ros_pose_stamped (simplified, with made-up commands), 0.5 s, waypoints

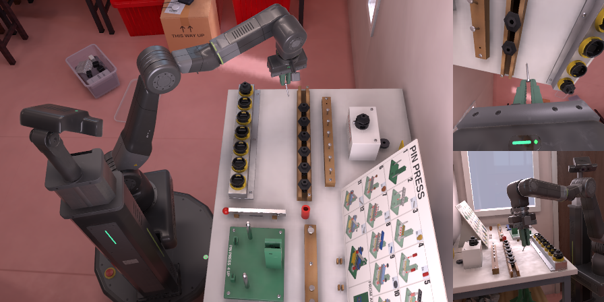R 193 -588 117, 17 2 -98, -12 99 -1, 9. Base. Camera -758 -384 1155, 57 1 -82, -13 -99 -11
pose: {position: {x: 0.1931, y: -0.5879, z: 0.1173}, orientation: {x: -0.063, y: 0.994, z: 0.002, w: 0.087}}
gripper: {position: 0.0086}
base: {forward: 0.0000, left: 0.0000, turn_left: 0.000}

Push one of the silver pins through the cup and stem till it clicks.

pose: {position: {x: 0.2289, y: -0.4988, z: 0.1167}, orientation: {x: -0.316, y: 0.941, z: -0.038, w: -0.112}}
gripper: {position: 0.0003}
